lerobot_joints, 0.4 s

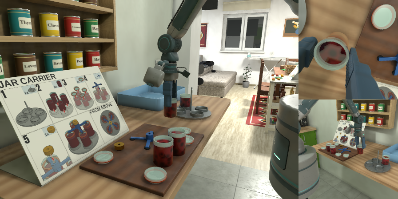R joints 21 43 102 1 35 -14, 549 -199 107, 0 1 -100, 14 99 1, 59. Torso joints 344. Base. Camera 346 700 361, 29 -92 -25, -95 -30 0
{"j1.pos": 21.2, "j2.pos": 42.7, "j3.pos": 102.3, "j4.pos": 0.7, "j5.pos": 35.0, "j6.pos": -13.8, "grip.pos": 65, "t1.pos": 344.4, "forward.pos": 0.0, "left.pos": 0.0, "turn_left.pos": 0.0}

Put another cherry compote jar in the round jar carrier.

{"j1.pos": 31.3, "j2.pos": 39.7, "j3.pos": 108.0, "j4.pos": -0.2, "j5.pos": 32.4, "j6.pos": -23.2, "grip.pos": 49, "t1.pos": 344.4, "forward.pos": 0.0, "left.pos": 0.1, "turn_left.pos": 0.0}
